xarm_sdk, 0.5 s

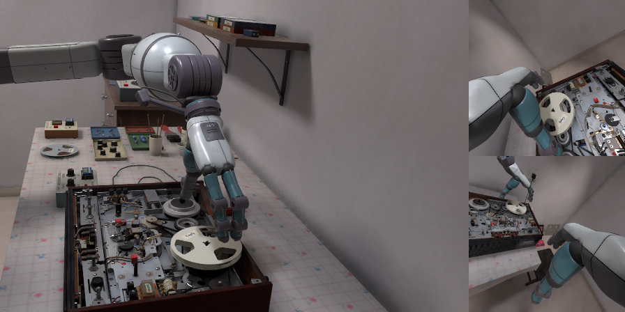R 601 -85 1069, 0 0 -100, 100 0 0, 119, tips 21 -14 152, 30 130 154, 6 130 155. L 925 172 969, 3 -3 -100, -82 57 -4, 119, tips 19 27 144, 30 -144 145, 6 -143 146. Camera 1234 -436 1327, -37 86 -34, 90 43 10
right.set_servo_cartesian([601.0, -84.7, 1069.0, -179.9, 0.0, 90.0])
right.set_gripper_position(850)
right.move_thumb(21.3, -13.6, 151.9)
right.move_index(29.9, 129.6, 153.6)
right.move_middle(5.7, 130.2, 154.5)
left.set_servo_cartesian([924.9, 171.5, 969.3, -177.5, -0.3, -125.0])
left.set_gripper_position(850)
left.move_thumb(18.6, 26.5, 144.0)
left.move_index(29.8, -143.6, 145.2)
left.move_middle(6.1, -143.1, 145.8)

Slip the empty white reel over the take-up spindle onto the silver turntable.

right.set_servo_cartesian([600.8, -84.7, 1070.1, -180.0, 0.0, 90.0])
left.set_servo_cartesian([868.8, 214.6, 1028.9, -177.6, -0.4, -125.0])
left.move_thumb(21.4, 27.6, 144.3)
left.move_index(29.8, -144.1, 144.8)
left.move_middle(6.1, -143.3, 145.6)
